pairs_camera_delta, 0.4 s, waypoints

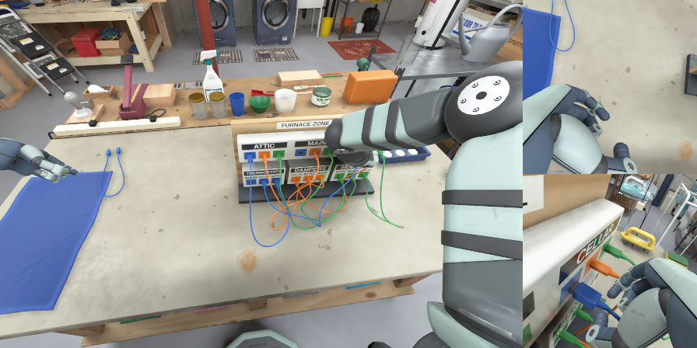R 288 -43 674, -5 21 98, 100 -7 6, 10, tips 14 23 91, 14 56 92, 6 36 62, -8 34 55. L -373 -1 436, 81 46 36, 44 -7 -90, 19, tips 14 -17 90, 14 -62 91, 5 -36 63, -9 -34 55. Base. Head -7 49. Camera 677, 0 -66 -75

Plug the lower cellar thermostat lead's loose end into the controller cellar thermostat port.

R: position x=+0 y=+0 z=+0 grip=-7 thumb thumb_x=+1 thumb_y=+5 thumb_z=+0 index index_x=+1 index_y=-5 index_z=+0 middle middle_x=+0 middle_y=+0 middle_z=+0 ring ring_x=-1 ring_y=+0 ring_z=+0 | L: position x=+0 y=+0 z=+0 thumb thumb_x=-1 thumb_y=+0 thumb_z=+0 index index_x=+0 index_y=+0 index_z=+0 middle middle_x=+0 middle_y=+0 middle_z=+0 ring ring_x=+0 ring_y=+0 ring_z=+0 | base forward=+0 left=+0 turn_left=+0.0
